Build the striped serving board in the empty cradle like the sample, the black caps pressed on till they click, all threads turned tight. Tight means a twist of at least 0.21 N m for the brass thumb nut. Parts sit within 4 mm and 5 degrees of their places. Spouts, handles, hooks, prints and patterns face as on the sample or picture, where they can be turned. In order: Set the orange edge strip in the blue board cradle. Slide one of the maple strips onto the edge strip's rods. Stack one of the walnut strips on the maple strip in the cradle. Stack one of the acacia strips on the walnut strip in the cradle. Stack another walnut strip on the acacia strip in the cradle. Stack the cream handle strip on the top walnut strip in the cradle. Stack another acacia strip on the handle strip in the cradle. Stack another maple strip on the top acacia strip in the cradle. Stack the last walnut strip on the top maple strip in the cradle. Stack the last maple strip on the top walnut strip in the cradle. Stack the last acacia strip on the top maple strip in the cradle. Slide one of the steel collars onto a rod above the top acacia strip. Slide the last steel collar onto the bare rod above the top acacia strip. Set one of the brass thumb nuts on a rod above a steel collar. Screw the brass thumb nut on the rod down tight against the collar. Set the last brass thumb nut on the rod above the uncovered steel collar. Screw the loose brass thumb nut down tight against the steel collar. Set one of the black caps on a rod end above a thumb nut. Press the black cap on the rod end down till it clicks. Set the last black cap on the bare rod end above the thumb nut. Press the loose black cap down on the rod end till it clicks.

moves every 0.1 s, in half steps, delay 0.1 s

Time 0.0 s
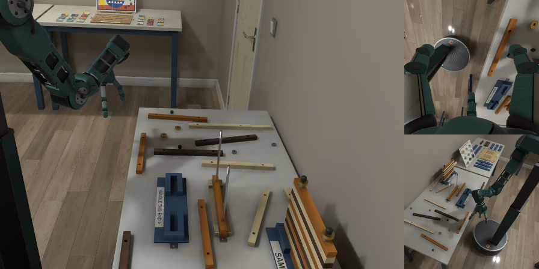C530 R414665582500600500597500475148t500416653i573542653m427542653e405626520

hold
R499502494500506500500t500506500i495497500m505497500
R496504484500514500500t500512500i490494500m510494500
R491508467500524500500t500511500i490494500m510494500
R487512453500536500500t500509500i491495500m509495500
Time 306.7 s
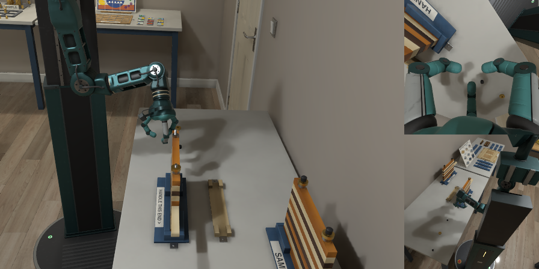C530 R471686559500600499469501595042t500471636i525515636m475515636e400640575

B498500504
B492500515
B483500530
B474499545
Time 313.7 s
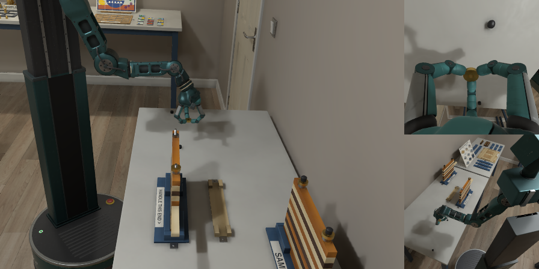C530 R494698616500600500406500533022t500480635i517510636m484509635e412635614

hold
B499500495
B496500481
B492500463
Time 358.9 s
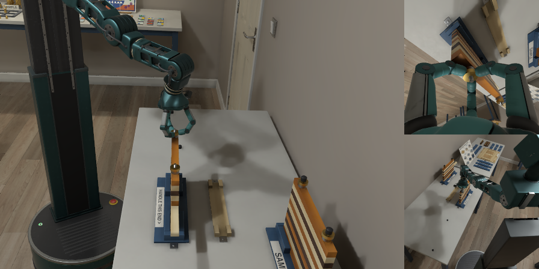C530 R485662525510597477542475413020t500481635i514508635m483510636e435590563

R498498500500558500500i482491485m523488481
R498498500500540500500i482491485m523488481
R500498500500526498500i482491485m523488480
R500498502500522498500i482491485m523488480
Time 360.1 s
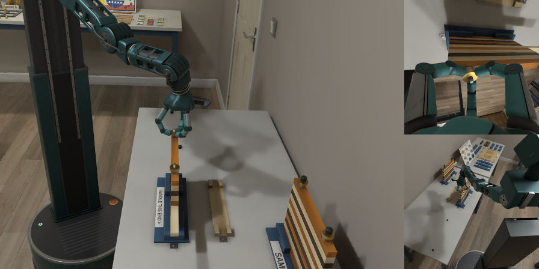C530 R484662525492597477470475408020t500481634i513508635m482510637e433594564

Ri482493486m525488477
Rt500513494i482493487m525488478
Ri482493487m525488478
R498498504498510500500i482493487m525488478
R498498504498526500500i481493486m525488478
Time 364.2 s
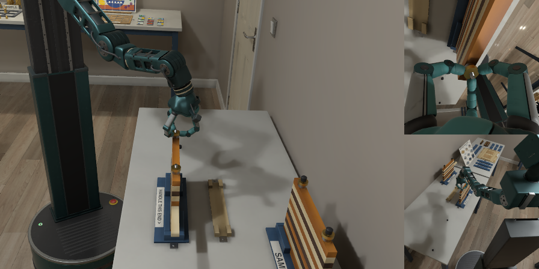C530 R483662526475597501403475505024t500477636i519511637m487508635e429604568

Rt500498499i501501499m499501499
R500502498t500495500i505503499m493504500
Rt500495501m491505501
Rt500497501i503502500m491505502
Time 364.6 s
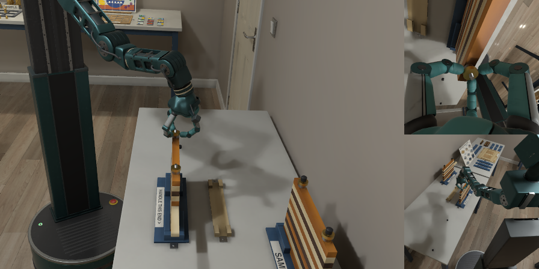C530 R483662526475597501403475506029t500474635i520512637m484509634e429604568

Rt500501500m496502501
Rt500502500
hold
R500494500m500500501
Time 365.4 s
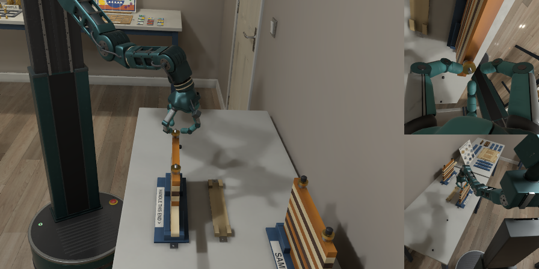C530 R484657526475597501403475506038t500473636i523514636m476514637e429603568

R497470532502492498500
R496488557504488498500
R492506583504484498500
R492520603506480495500
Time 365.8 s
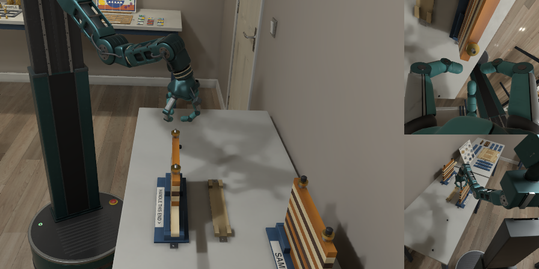C530 R483651535477597501403477499038t500473636i523514636m476514637e428608571

R492530615505478493500
R490532618505476493500
R490534618506476495500
R490536618506478495500
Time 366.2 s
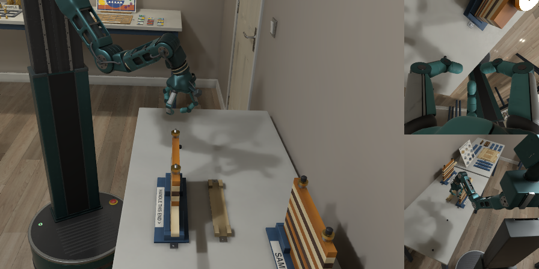C530 R481658561482598500403482481038t500473636i523514636m476514637e422621585

R490538618506478495500
R492538615504476496500
R492538615504476496500
R492538615506478495500
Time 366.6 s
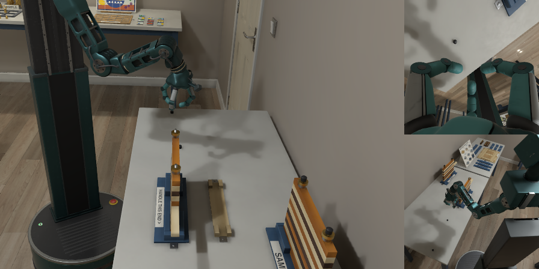C530 R479667590486599499409487462038t500473636i523514636m476514637e412631601

R492540617506478495500
R490540616504476496500
R489542614504476496500
R492542615503478494500
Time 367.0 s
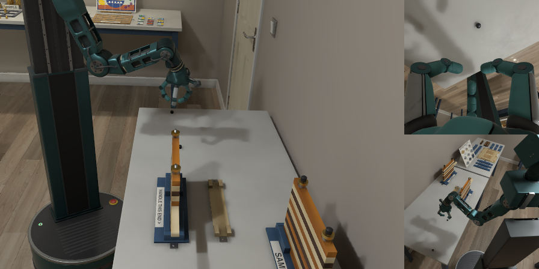C530 R478675613489599499416490447038t500473636i523514636m476514637e407634608

R491542613503478494500
R489544614504476496500
R489544614504476496500
R491544613503478494500
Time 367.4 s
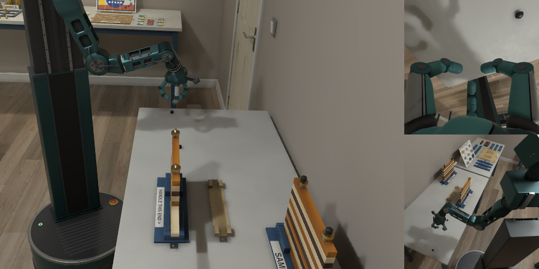C530 R476686641493600499428494431038t500473636i523514636m476514637e403636618

R493546613503478492500
R491548609501478494500
R492550597501480494500
R494552583501484494500
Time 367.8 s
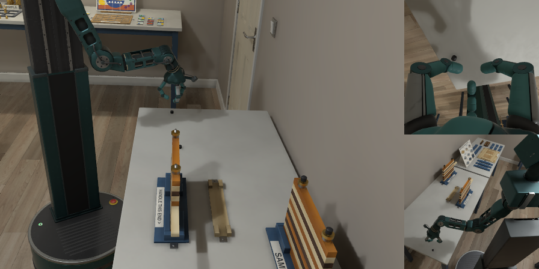C530 R474695663497600499438497421038t500473636i523514636m476514637e404635623

R498552557502488496500
R499548532502492498500
R499536512
R500524502502500498500
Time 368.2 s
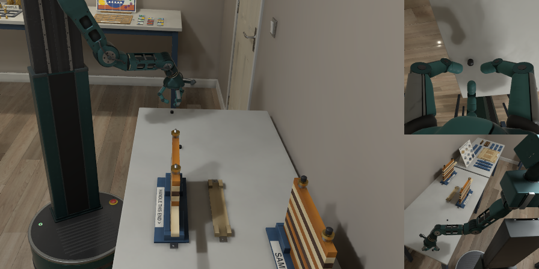C530 R474706674499600499445498417038t500473636i523514636m476514637e408632630

hold
R500502498
hold
R500500500
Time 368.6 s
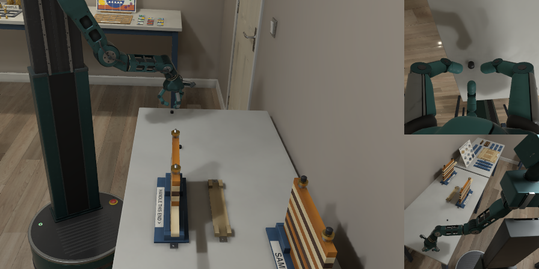C530 R474708674500600499445499417038t500473636i523514636m476514637e408632630

R500504500t500504500i497498500m504498500
R496520500t500503499i496498498m504498498
R492532501502498500500t500500501i499500500m501500500
R492536503t500500499i498499499m502499499
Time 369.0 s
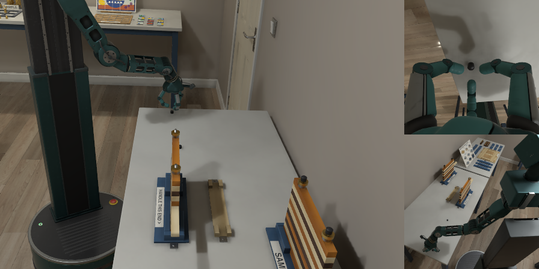C530 R473711674500600500445500417032t500476636i521512636m479512636e408632630

R496534500t500505497i492495496m508495496
R500528500t500502500i499499500m501499500
R500520500t500503500i497498499m504498499
Rt500499502i503502502m497502502
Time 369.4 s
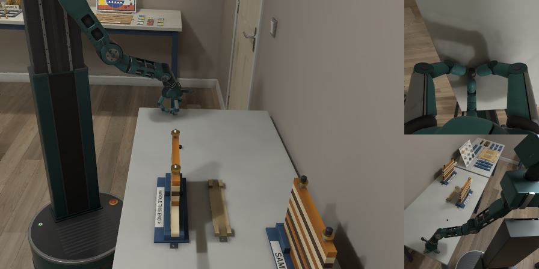C530 R473718674500600500445500416024t500478635i517510634m483510635e411630631

Ri502501502
hold
Rt500498501
Ri501501501
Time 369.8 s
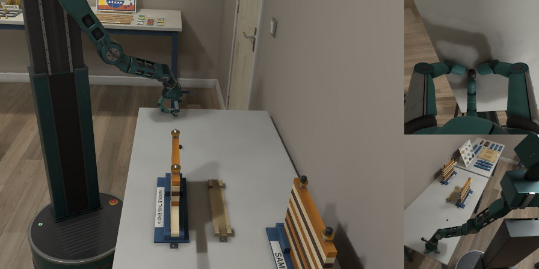C530 R473718674500600500445500416027t500478636i519511636m481511636e411630632

Rt500501501i500500501m500500501
Rt500505501i496498501m504498501
hold
Rt500505500i496498500m504498500
Rt500504500i496497500m504497500
Rt500504500i496497500m504497500
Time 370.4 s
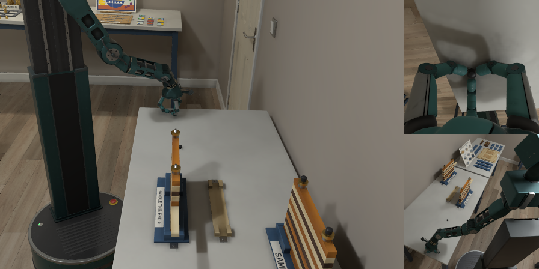C530 R473718674500600500445500416019t500482637i515509637m484509636e411630632

Rt500504500i496498500m504498500
Rt500499500i501500500m504498500
Rt500501498i498499498m502499498
Rt500503497i495497496m504497496
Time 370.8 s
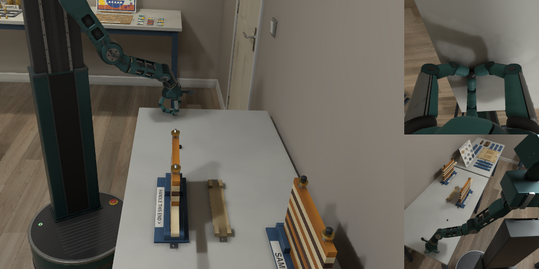C530 R473718674500600500445500416013t500485637i513508637m488507637e411630632

Rt500505496i492495495m506497495
R500494500t500505497i493496496
R500482500t500504498m505497497
R500464496500498500500
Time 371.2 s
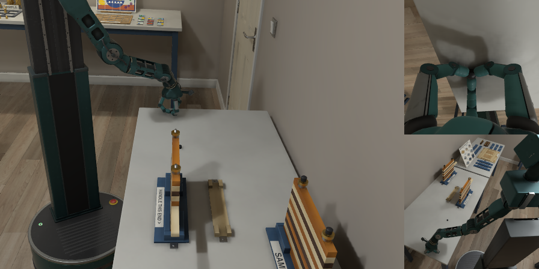C530 R472718674500600500445500416011t500486635i512507636m488507635e411630632

R501450492
R499448474500492500500
R497454452500482500500
R496462426500474502500
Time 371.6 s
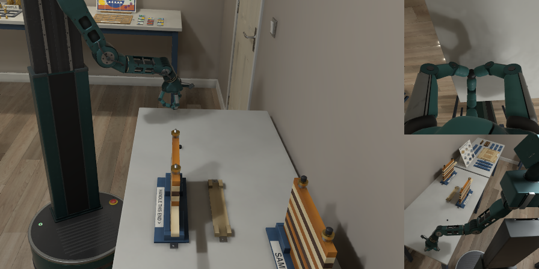C530 R472708671500600500448500414011t500486635i512507636m488507635e406633628

R496464406498468502500
R495470408498468500500
R496478424500472500500
R496486444500478502500
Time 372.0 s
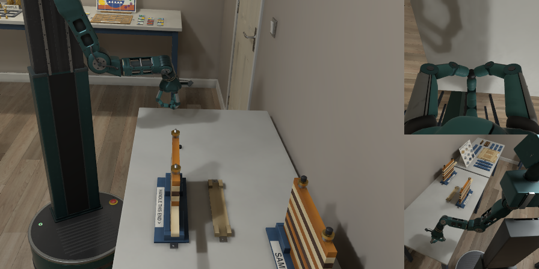C530 R471701653500600500468500405011t500486635i512507636m488507635e402636620

R498490464498486502500
R500494482498494500500
R501498494
hold
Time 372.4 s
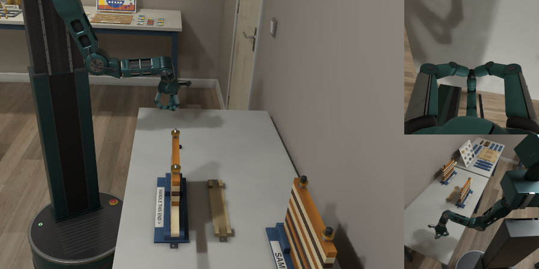C530 R471698644500600500479500402011t500486635i512507636m488507635e402636617

hold
hold
B504500494
B514500480
B526499463
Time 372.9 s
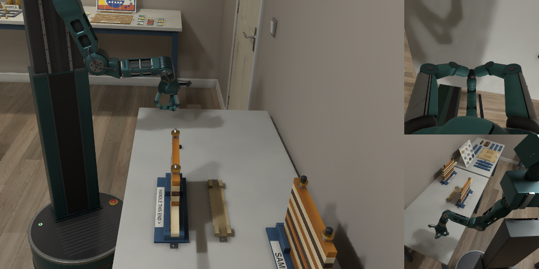C530 R471698642500600499478499402011t500486635i512507636m488507635e403636613

B537498449
R505502487 B544498441
B546498438
B545498437
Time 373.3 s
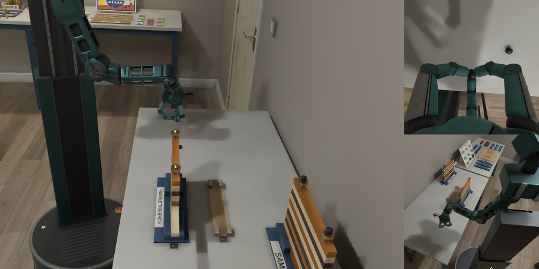C530 R480698609500600500463500407011t500486635i512507636m488507635e408636591

B540498443
B533498454
B521499470
Ri494495496 B509500488
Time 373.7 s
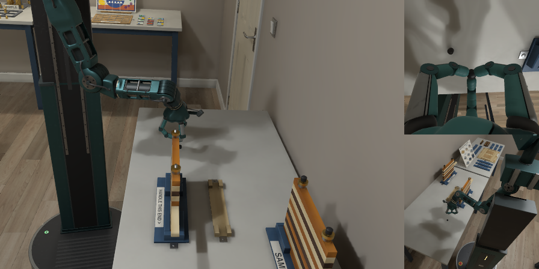C530 R482698577500600500449500414011t500486635i512507636m488507635e408636574

R499498508i494495496m505496497
R499498510i494495496
Ri494495496
Ri494495496
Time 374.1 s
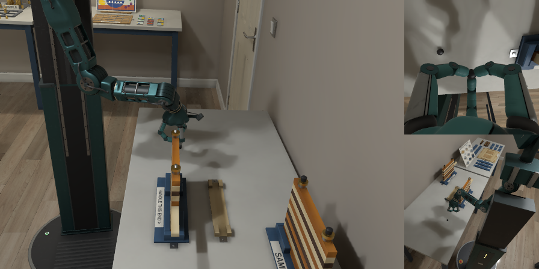C530 R482698574500600500447500415011t500486636i512507636m488507636e408636571

Ri494495495
Ri495495495
Ri495495495m505496496
Ri495495496m505496496
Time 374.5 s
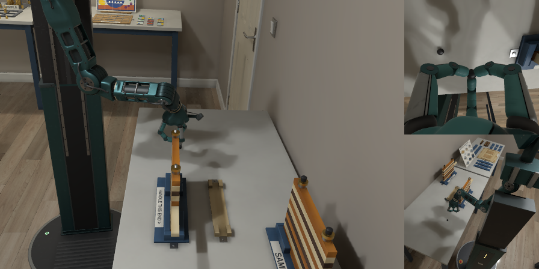C530 R482698573500600500447500415011t500486636i512507636m488507636e408636571

Ri495495496m505496496
R500498500i495495496m505496497
R497486490500504500500i495495496m505496497
R496472482500510500500i495495496m505496497
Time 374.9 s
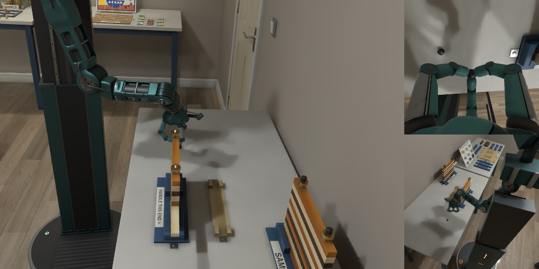C530 R482698574500600500447500415011t500486636i512507636m488507635e408636571

R493450471498516500500i495495496m505496496
R490430461496522498500i495495496m505496496
R489414449496530498500i495495496m505496496
R488404437498534500500i495495496m505496496
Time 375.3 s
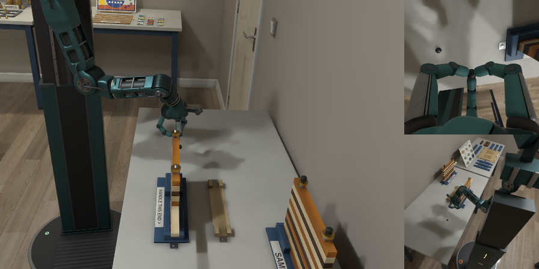C530 R481687568501600498438499422011t500486636i512507636m488507636e406637570

R489402429498536500500i495495496m505496496
R492406420498536500500i495495496m505496497
R493414412500538500500i495494496m505496497
R496422406502540500500i495494496m505496497
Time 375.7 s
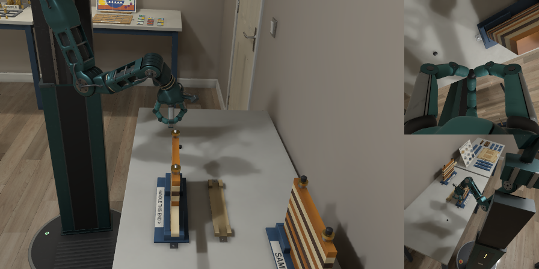C530 R478666552501600497419499442011t500486636i512507636m488507636e408636566

R502432399502540500500i495494496m505496496
R505442393502540500500i495494496m505496496
R511452386502540502500i495494496m505496496
R516462384502540502500i495494495m505496496
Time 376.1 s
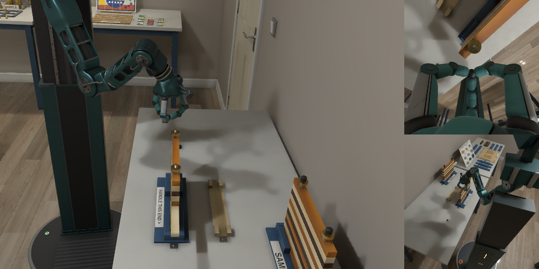C530 R478651530501600499405501469011t500486636i512507636m488507636e415631555

R520472381500540500500i495494495m504496496
R524480381498540500500i495494496m504496497
R526486383498538500500i495494496m504496497
R526490385498538500500i495494496m505496497
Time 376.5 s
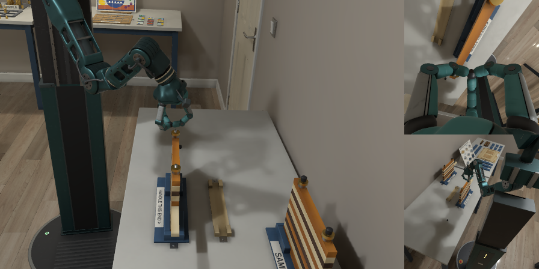C530 R483644501500600500400500503011t500486636i512507636m488507635e424618537

R522498397498534500500i495494496m505496497
R520508416498528498500i495494496m505496497
R516522438498520498500i495494496m504496497
R510532461498514498500i495494495m504496496
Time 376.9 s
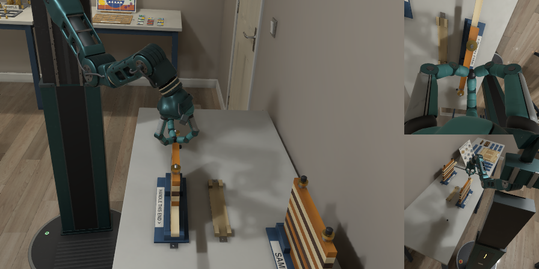C530 R486643481499600501403499525011t500486636i512507636m488507636e427610529

R506534481i495494495m504496496
R504528496i495494496m504496497
R502518502i495494496m504496497
Ri495494496m504496497
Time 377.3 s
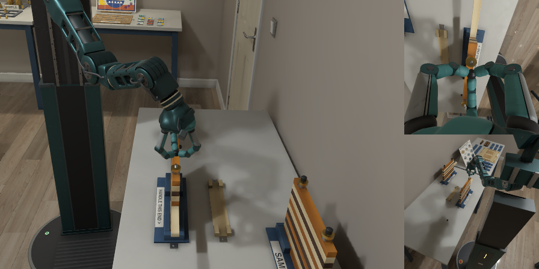C530 R488650476500600501405500531011t500486636i512507635m488507635e427608527

Ri495494496m504496497
Ri495494496m504496497
Rt500505498i494493495m505495496
R500504500t500507496i491491492m509493493
R500508500i490491492m510493493
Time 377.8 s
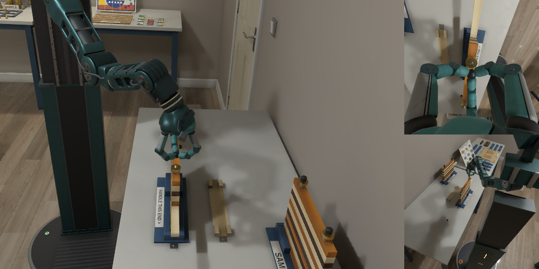C530 R488651476500600500405500531011t500486636i512507635m488507635e427608528

R500512500i490491492m510493493
R500512500i490491492m509493493
R500512500i490491491m509493492
R500510500i490491491m509493492
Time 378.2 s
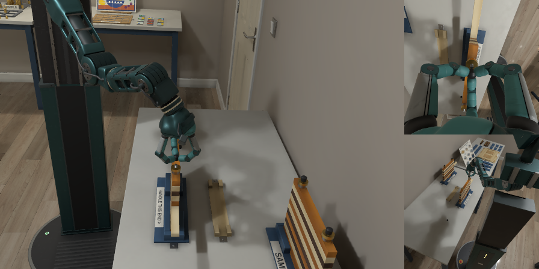C530 R488654476500600500405500531011t500486636i512507636m489507636e427609528

R500510500i490491491m509493492
R500512500i490491492m509493493
R500512500i490491492m509493493
R500510500i490491492m509493493
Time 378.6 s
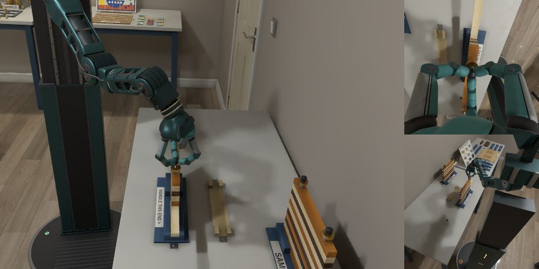C530 R488656476500600500405500531011t500486636i512507636m489507635e426609528

R498510500i490491491m509493492
R498510500i490491491m509493492
R500510500i490491491m509493492
R500506500t500507496i490490492m509493493
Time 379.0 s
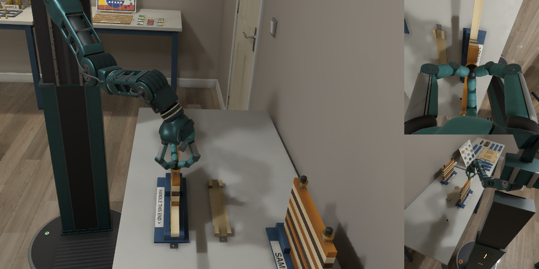C530 R488658476500600500405500531011t500486636i512507636m489507635e426610529

Ri490490492m509493493
Ri490490492m509493493
Ri490490491m509493493
Rt500506497i491492493m508494494
Rt500503498i496496497m503497497
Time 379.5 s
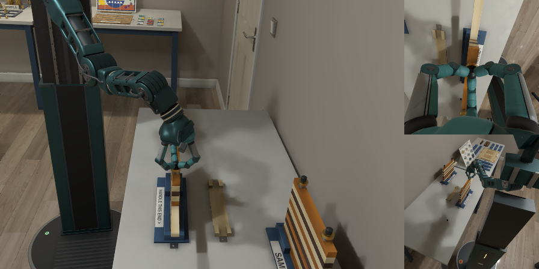C530 R488659476500600500405500531011t500486636i512507636m489507635e426610529

Rt500499500i500500501m499500500
Rt500499500i501501500
Rt500498500i502501500m499501500
Rt500498500m498501500
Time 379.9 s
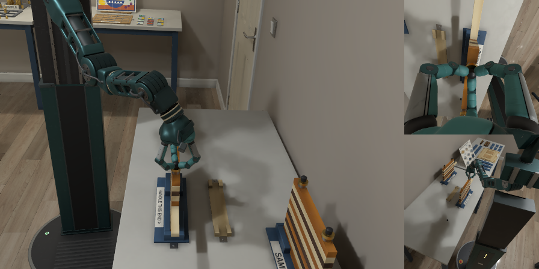C530 R488658476500600500405500531013t500484636i513507637m487507636e426610529

Rt500497500i503501500m497502500
hold
hold
R500500500i501501500m499501500
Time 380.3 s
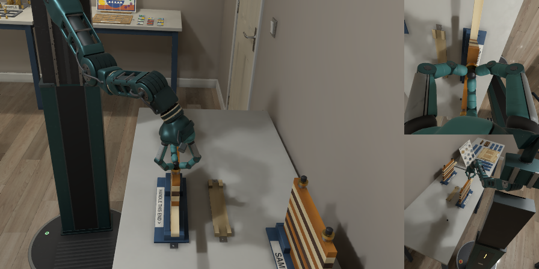C530 R488659476500600500405500531020t500481636i516509636m485509636e426610529

hold
R500498500
R500496500
R500490500
R500482500
R500478500
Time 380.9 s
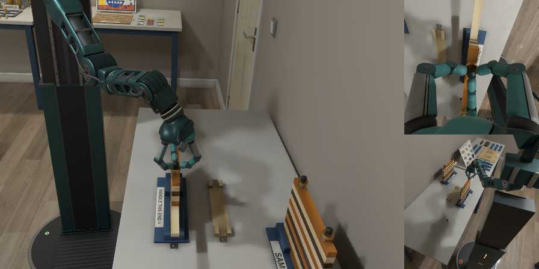C530 R488658476500600500405500531021t500481636i516509636m484509636e426610529

R498478500
R498486498
hold
R498500500
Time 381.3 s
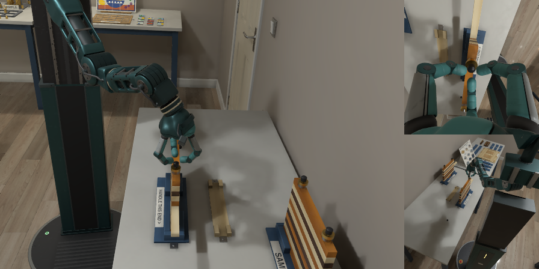C530 R488653476500600500405500531021t500481636i516509636m484509636e426609528

hold
Rt500502500i499499500m501499500
Rt500505500i496498500m504498500
hold
Rt500504500i496498500m504498500
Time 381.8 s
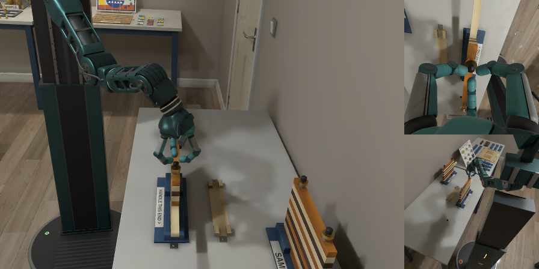C530 R488653476500600500405500531014t500485636i514508636m486508636e426609528

Rt500504500i496498500m504498500
Rt500504500i496498500m504498500
Rt500504500i496498500m504498500
Rt500504500i496497500m504498500
